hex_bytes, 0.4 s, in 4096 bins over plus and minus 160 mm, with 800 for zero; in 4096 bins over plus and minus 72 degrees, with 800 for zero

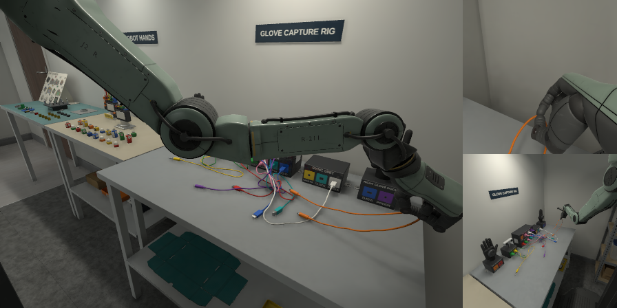R 426 338 424, 21 94 27, 81 -2 -59, 0, tips 23 46 129, 26 63 131, 8 53 78, -14 51 70. Base. Camera 467, 0 40 92, 100 -1 0

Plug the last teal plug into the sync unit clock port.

800800800800800800FFF800800800800800800800800800800800800800800800
